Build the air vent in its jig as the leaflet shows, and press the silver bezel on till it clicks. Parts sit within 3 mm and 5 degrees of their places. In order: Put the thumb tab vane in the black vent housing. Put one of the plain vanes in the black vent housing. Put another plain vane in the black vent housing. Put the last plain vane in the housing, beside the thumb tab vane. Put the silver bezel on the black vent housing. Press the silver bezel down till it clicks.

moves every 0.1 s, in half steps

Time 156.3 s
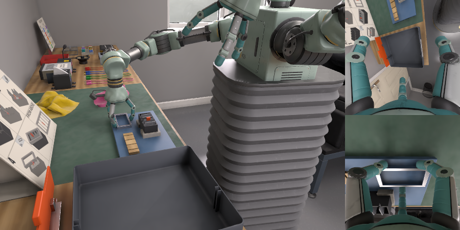C526 R443622490500600500520500598076t500455646i538521646m457524646e487552544 L524531405458590511579530554142t500582647i571459647m429459647e595480347

R501476504
R503460501t500499500
R503446501i499502500m505498500
R503438501
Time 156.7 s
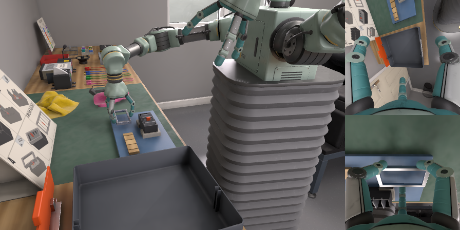C526 R443616490500600500520500598076t500454646i538521646m457524647e487549545 L523531405458590511579530554142t500582647i571459647m429459647e596480347

R505436503i499501500
R508436499
R515442495
R526450489
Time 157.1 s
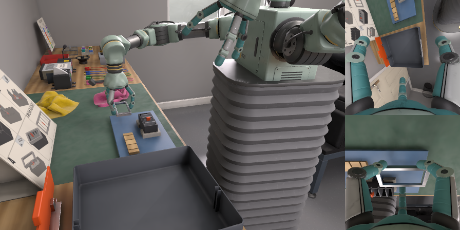C526 R444607489500600500520500598077t500454646i538521646m457525647e486543547 L524531405458590511579530554142t500582647i571459647m429459647e596480347

R541464483
R551478477
R560488470
R565494466
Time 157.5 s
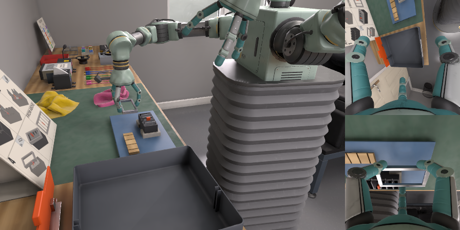C526 R452603485500600500520500598077t500454646i538521646m457525647e486541548 L524531405458590511579530554142t500582647i571459647m429459647e596480347

R570498464
R572500464
R570500464e499518485
R567504467
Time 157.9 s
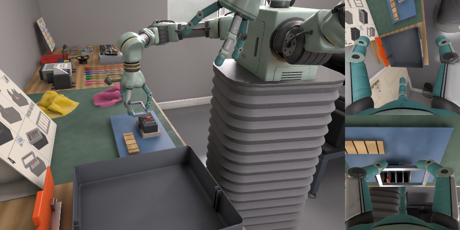C526 R463603479500600500520500598077t500454646i538521646m457525647e486543547 L524531405458590511579530554142t500582647i571459647m429459647e596480347

R560506470
R551510477
R539510483
R526508489
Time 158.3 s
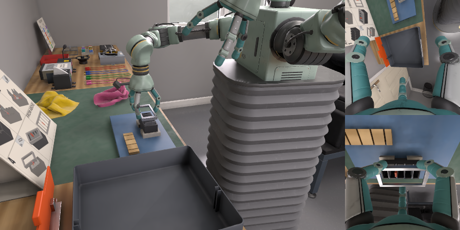C526 R471605475500600500520500598077t500454646i538521646m457525647e486545544 L524531405458590511579530554142t500582647i571459647m429459647e595480347

R515504495
hold
R504500501
hold
hold
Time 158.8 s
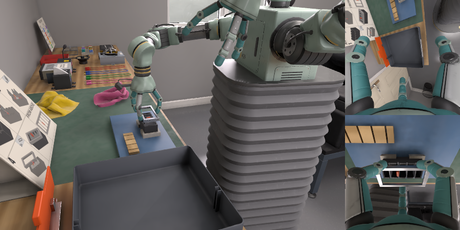C526 R472606474500600500520500598077t500454646i538521646m457525647e486546544 L524531405458590511579530554142t500582647i571459647m429459647e595480347

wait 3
R501498502
R501502502501502497500
R501506502
R501510502
R501512502
